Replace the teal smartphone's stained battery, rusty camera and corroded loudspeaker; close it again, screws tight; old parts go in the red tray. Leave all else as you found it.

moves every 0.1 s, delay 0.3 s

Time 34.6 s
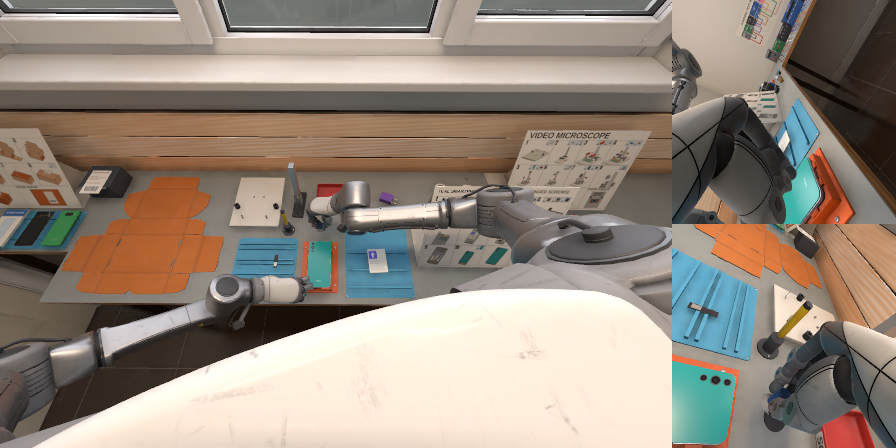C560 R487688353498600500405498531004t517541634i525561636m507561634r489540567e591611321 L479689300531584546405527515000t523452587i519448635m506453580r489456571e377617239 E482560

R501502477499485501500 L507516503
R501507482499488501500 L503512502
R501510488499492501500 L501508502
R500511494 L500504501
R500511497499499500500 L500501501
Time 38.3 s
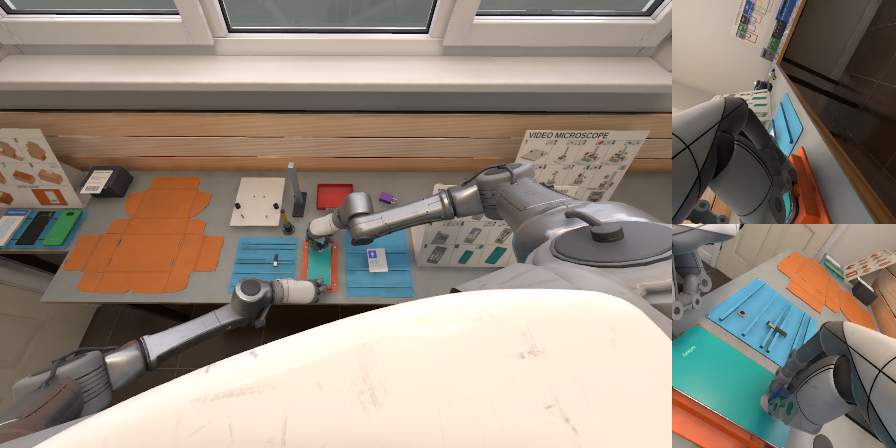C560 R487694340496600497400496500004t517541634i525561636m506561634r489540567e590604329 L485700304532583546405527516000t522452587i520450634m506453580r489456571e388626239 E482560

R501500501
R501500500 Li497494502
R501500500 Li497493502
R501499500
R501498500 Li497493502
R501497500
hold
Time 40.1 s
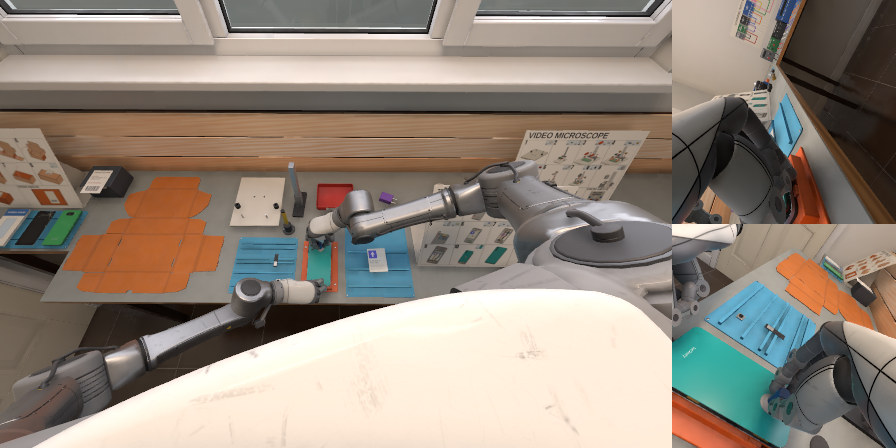C560 R487692340496600497400496500004t517541634i525561636m506561634r489540567e591603330 L486700304532583546405527516000t523452587i519449634m506453580r489456571e388626239 E482560

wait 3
L500499512i496490502
L500499510
L500498505
L499497500501498500500i496490502
L496494495499499500500i496490502
L492489491497499500500
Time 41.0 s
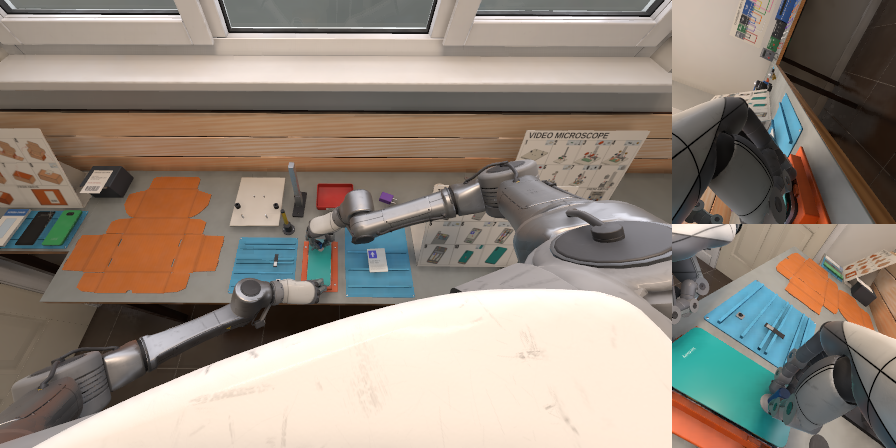C560 R487693340496600497400496500004t517541634i525561636m506561634r489540567e591603329 L485700303531583546405527516000t523452587i519449634m506453580r489456571e387626238 E482560

R500498498 L486484490494499500500i499499500
R500496498 L481480492491499500500i500504499
R500493499 L479478497490499500500i501504499
R500490500 L481480500491500500500
R501489499 L486485501493500500500
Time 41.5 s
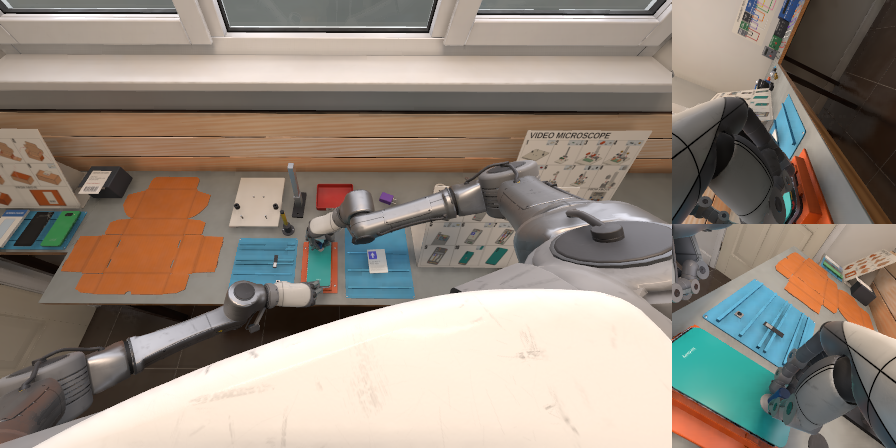C560 R487693339496600497400496500004t517541634i525561636m506561634r489540567e591603328 L482696299530585543405527513000t523452587i518444636m506453580r489456571e381621238 E482560

R501488499 L492491500496500500500
R501490499 L496496499
R500493499
L500499499
R500498499
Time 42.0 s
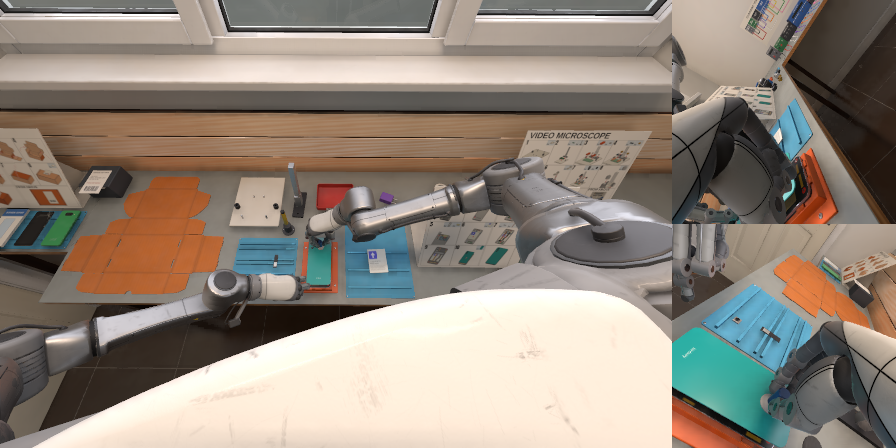C560 R487687339496600497400496500004t517541634i525561636m506561634r489540567e593601329 L473688299530590532404529508000t523452587i519448635m506453580r489456571e372609245 E482560

R500499499
hold
hold
hold
R500499498
R500498497
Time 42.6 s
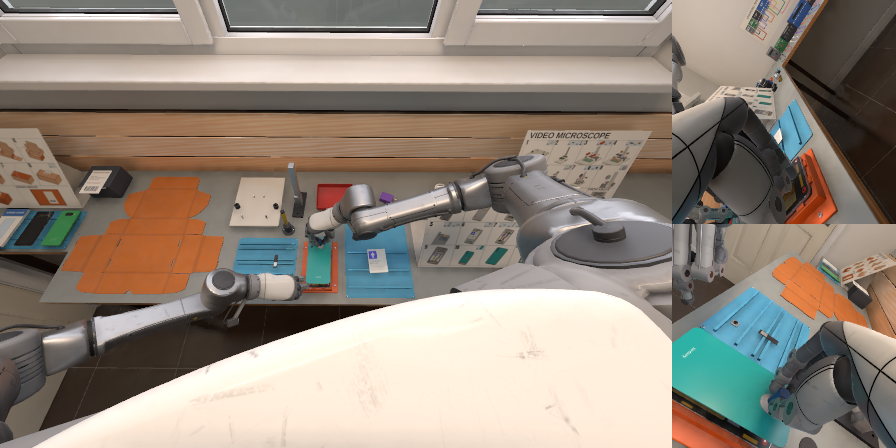C560 R487686339496600497400496500004t517541634i525561636m506561634r489540567e593600329 L473688299530590532405529508000t523452587i519448635m506453580r489456571e372609245 E482560

hold
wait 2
R505500498 L496496499499500501500
R512501498 L491493500498500501500
R524503497499500500500 L482487501498500501500
R534504497 L473482501497500501500
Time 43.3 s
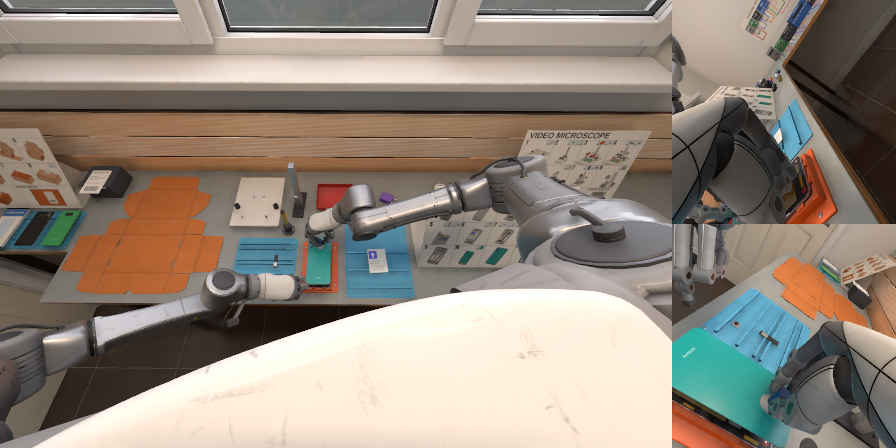C560 R487686338496600497400496500004t517541634i525561636m506561634r489540567e593601329 L473688299530590532405529508000t523452587i519448635m506453580r489456571e372609245 E482560

R543506495498500500500 L464476502495500502500
R548508495498499500500 L459473503494500502500
R544509496 L456471504494500502500
R536512497499500500500 L456471503494500502500
R525515497 L455471502494500502500
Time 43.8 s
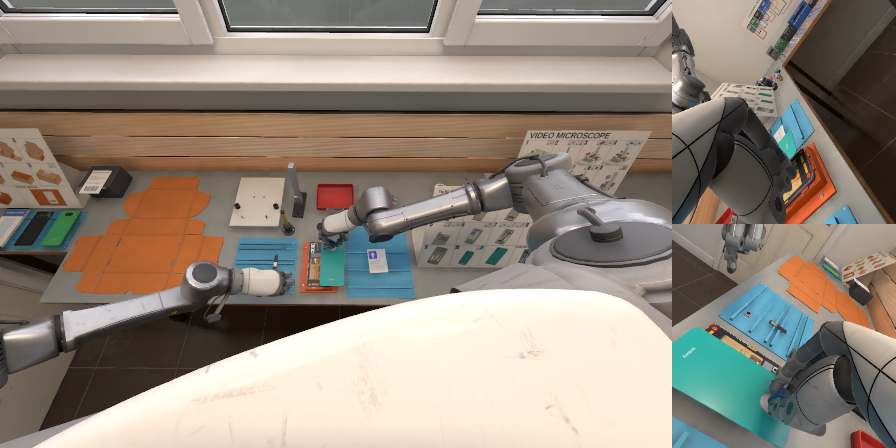C560 R504689337496600495400496500004t517541634i525561636m506561634r489540567e606594326 L459679299527593526404526506000t523452587i519448635m506453580r489456571e362595245 E482560

R514516498499500499500 L455471503494500502500
R506515498 L454471503494500502500
R501511499 L454471503494500503500
R501507499 L455470503494500503500
R500503499 L456471503494500502500
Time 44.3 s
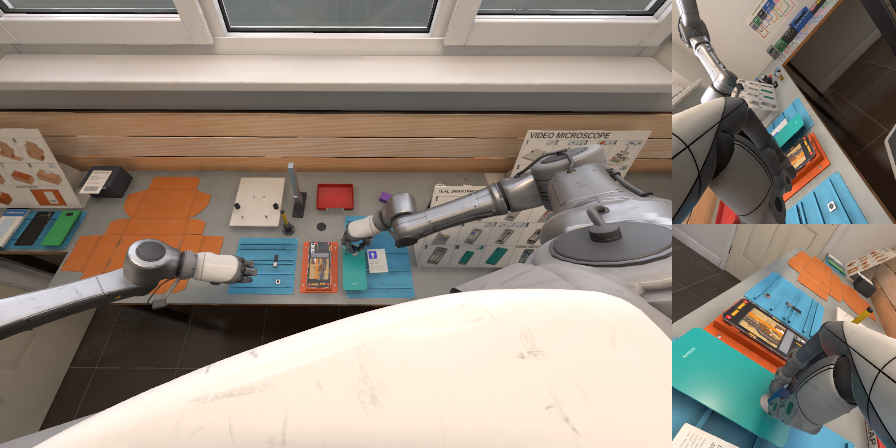C560 R517695336496600493400496499004t517541634i525561636m506561634r489540567e610591324 L438665301524596517403524504000t523452587i519448635m506453580r489456571e353579241 E482560

R500501499 L456471503493500502500
L457472503493500502500
L461475503495500502500
L468479502496500502500
L477485501496500502500
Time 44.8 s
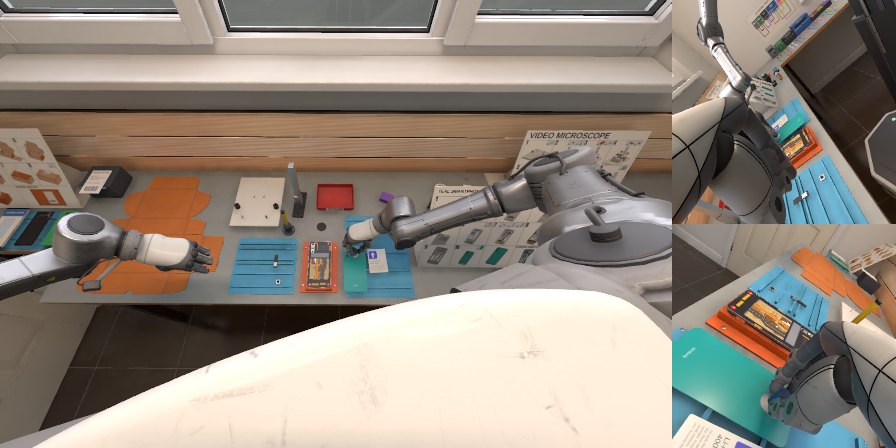C560 R518699336497600493400497499004t517541634i525561636m506561634r489540567e608592325 L412649302520598506402520501000t523452587i519448635m506453580r489456571e348560236 E482560

L487490500
L494495500
hold
hold
hold
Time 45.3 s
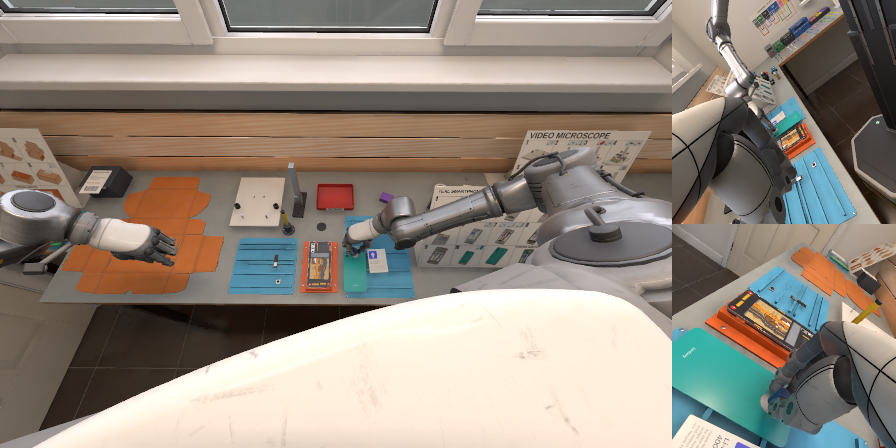C560 R518699336497600493400497499004t517541634i525561636m506561634r489540567e609592325 L399641303518598500402518499000t523452587i519448635m506453580r489456571e347554234 E482560

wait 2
R501501499
R501503499
R500504499
R500504499500500499500
R498504499500500493500
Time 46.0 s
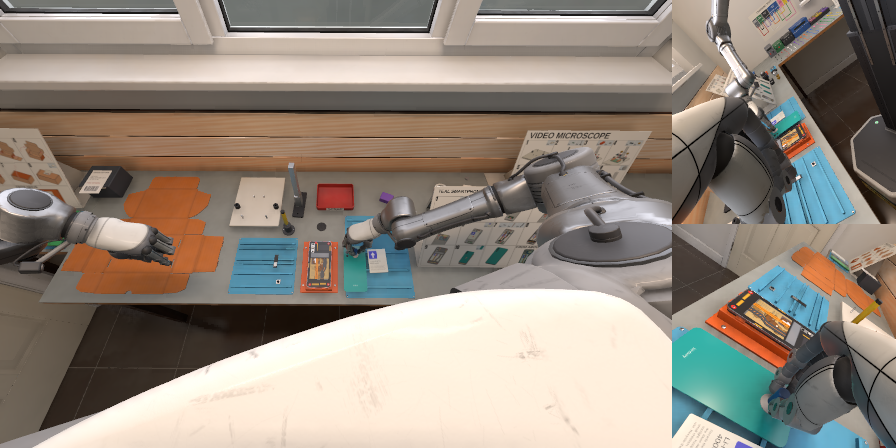C560 R518700336497600493400497499004t517541634i525561636m506561634r489540567e608593324 L399640303517598500402517500000t523452587i519448635m506453580r489456571e347554234 E482560

R495504499500500485500
R493504499500500481500r500498502
R492504499500500480500
R492504499500500480500t504519493i498492497r500498502
R492504499500500480500i499494498m500498499r500498502
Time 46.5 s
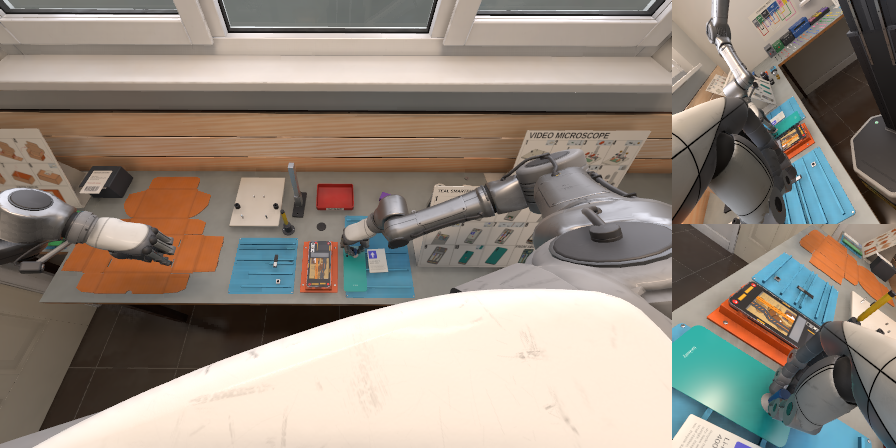C560 R517700337514599493401514499004t517539634i525559635m506559633r489540568e603595327 L398641303517598500402517500000t523452587i519448635m506453580r489456571e347554235 E482560

R493504499500499481500t504522493i499496499m500499500r500498502
R493503499500499482500t505523492r500498502
R495502499500500488500
hold
hold
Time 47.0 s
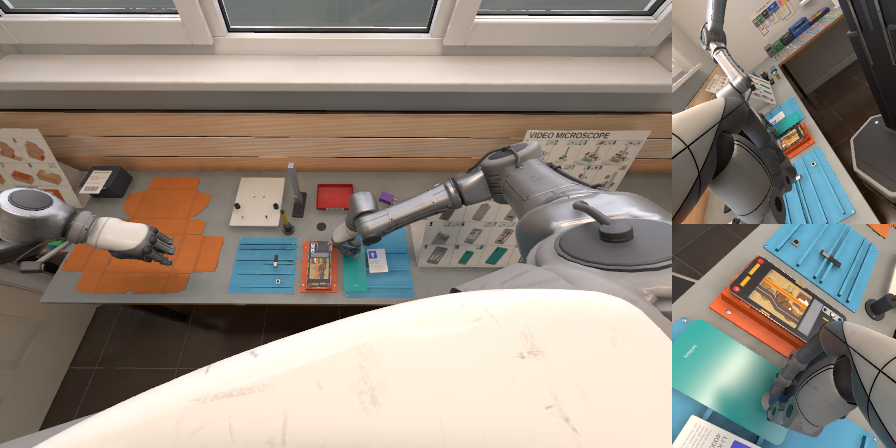C560 R515700336546588493411546499006t516535635i524556634m506558633r489536571e587597335 L399641303517598500402517500000t523452587i519448635m506453580r489456571e347554235 E482560

R502502499
hold
hold
R501499499
R502498499
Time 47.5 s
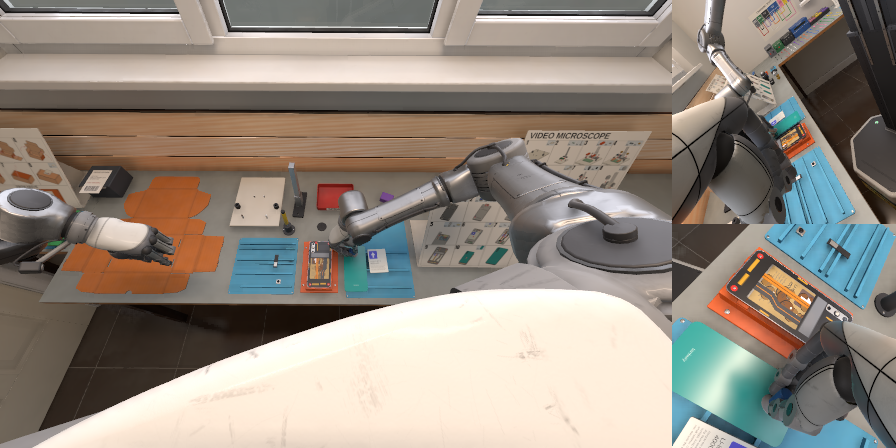C560 R514700336550586494413550499004t517540634i525559636m506560634r489536572e585597336 L399640303517598500402517500000t523452587i519448635m506453580r489456571e347554235 E482560

R504496500500500502500
R505492499500500505500
R507488499500500509500
R509487499500500512500
R510489499500500514500
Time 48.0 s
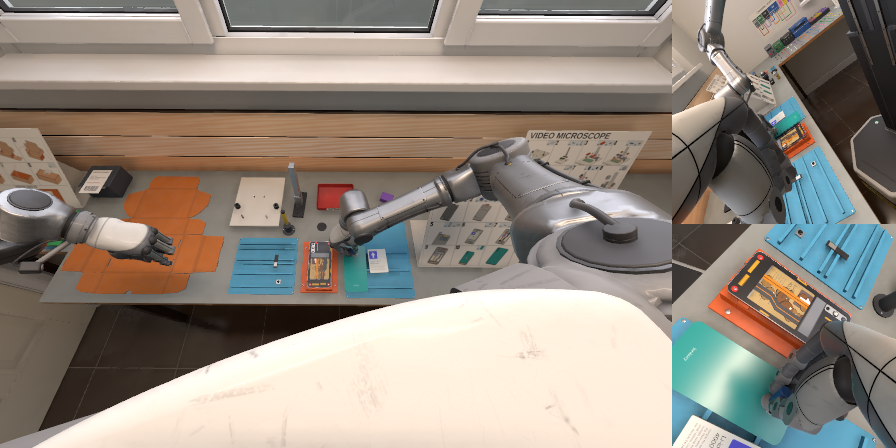C560 R515698336547588493412547499004t517542633i525561636m507562635r489536572e588596335 L399641303517598500402517500000t523452587i519448635m506453580r489456571e348554234 E482560

R509491500500500514500
R508494499500500511500
R505496500500500507500
R503498499
hold
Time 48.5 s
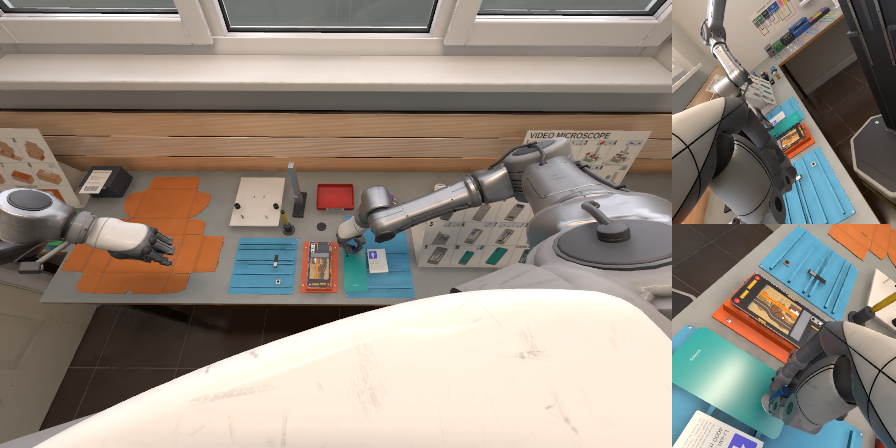C560 R518693336527596494404527499004t517542633i525561636m506562635r489536572e602592330 L399640303517598500402517500000t523452587i519448635m506453580r489456571e347554234 E482560

hold
hold
R500497499
R499494500500501501500
R496491504501503502500
R491489509501506502500
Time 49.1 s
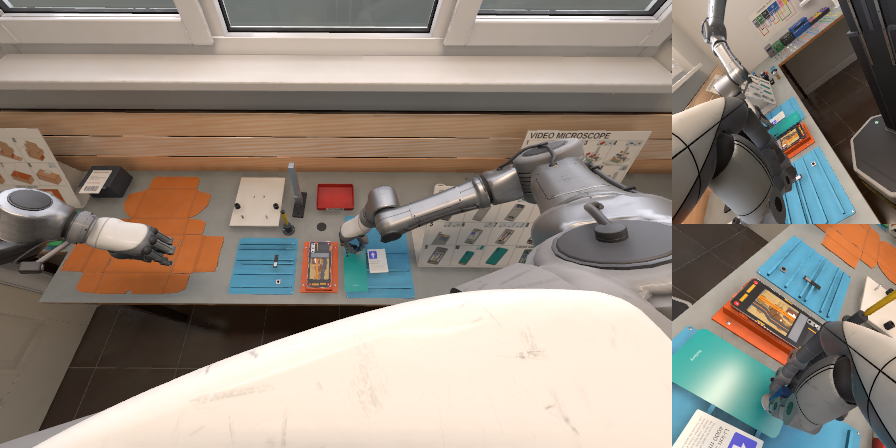C560 R518693336525597493403525499004t517542633i525561636m506562635r489536572e603591329 L399641303517598500402517500000t523452587i519448635m506453580r489456571e347554234 E482560

R482490517502510504500
R475493524503514506500
R469497530504517507500
R466499533504519507500
R465499534504520508500
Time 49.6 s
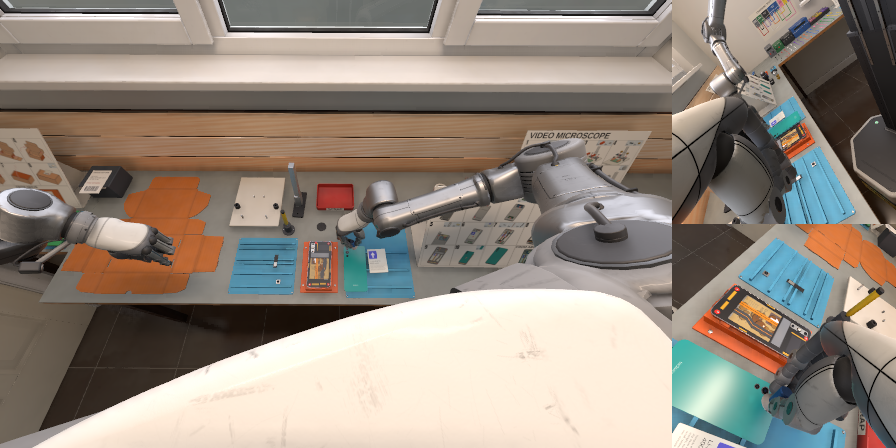C560 R512689342519598493403520510004t517542633i525561636m506562635r489536572e602593328 L399640303517598500402517500000t523452587i519448635m506453580r489456571e347554234 E482560

R465500533505520508500
R469504529505518507500
R474508524504515506500
R482515518503511505500
R489520510503507504500
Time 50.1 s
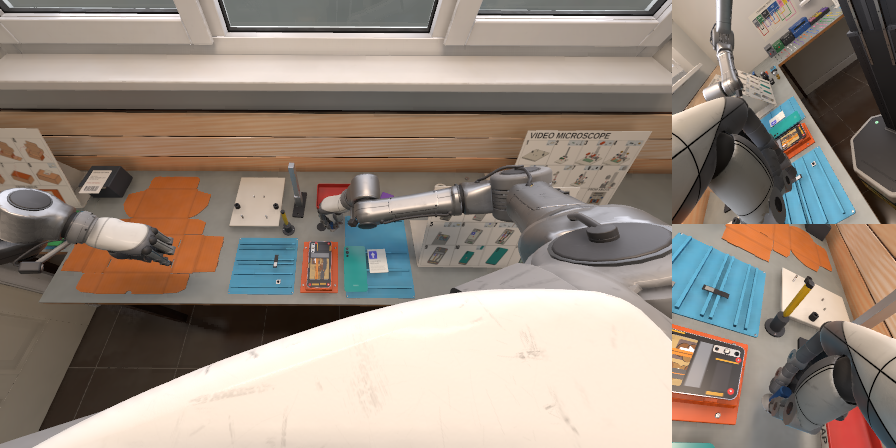C560 R494688359504600495410506543004t517542633i525562636m506562635r489536572e592609323 L399641303517598500402517500000t523452587i519448635m506453580r489456571e347554234 E482560

R495522504
R499521500
R501516500
R501510499
R501506499
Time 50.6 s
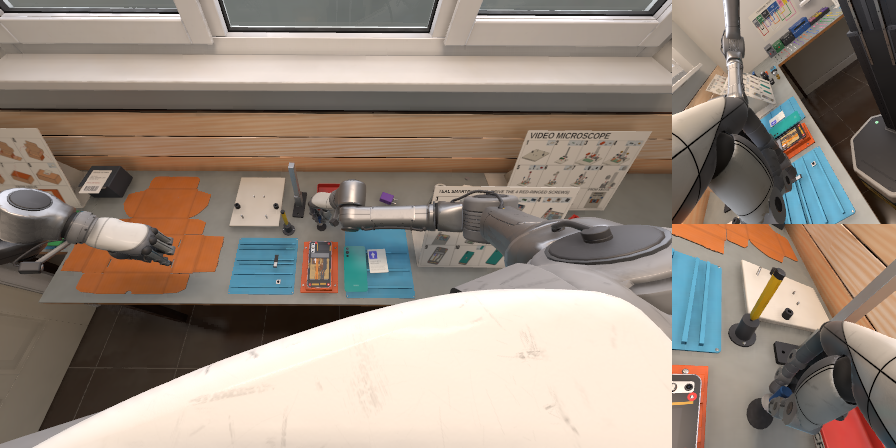C560 R486698366498600497417500555004t517542633i525562636m506562635r489536572e583618318 L399641303517598500402517500000t523452587i519448635m506453580r489456571e348554234 E482560

R501503499
hold
hold
Rt503513495i499494498m500496498
Rt501504499i500498500m500499500
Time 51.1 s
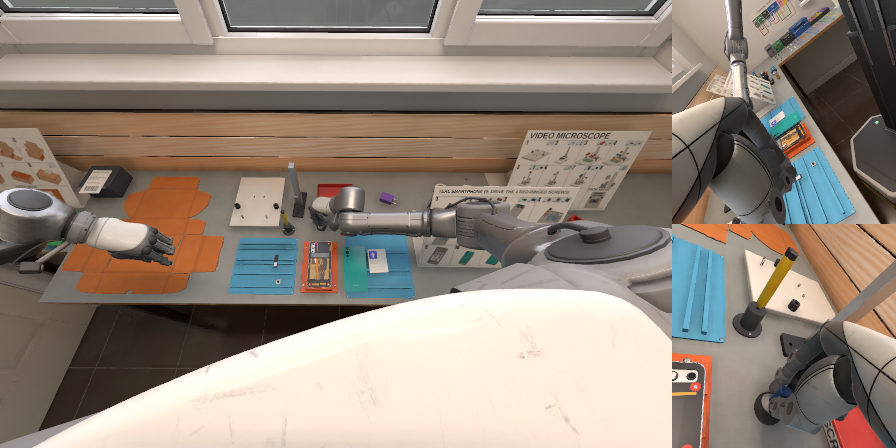C560 R486702366498600498417499555004t517542633i525562636m506562635r489536572e582620316 L399641303517598500402517500000t523452587i519448635m506453580r489456571e348554234 E482560

Rt500499500i500501500m500501500
hold
Rt500499500
Ri500501500m500501500
Rt500498500i499503500m500503500
Rt499493500i499509499m500508500r500502500
